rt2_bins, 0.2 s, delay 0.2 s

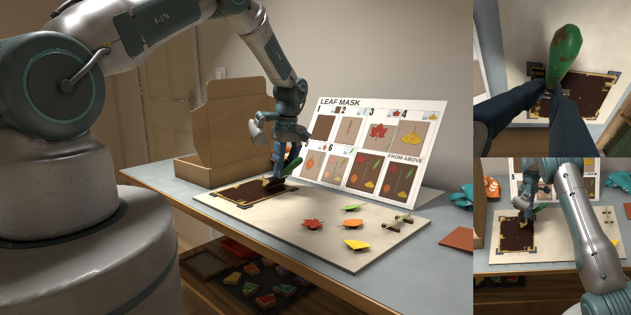R 700 0 867, -5 14 -99, -88 46 11, 13. Base. Camera -198 -444 1176, 81 54 -25, 54 -84 -6

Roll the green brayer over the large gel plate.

0 136 150 129 128 128 128 245 128 128 128
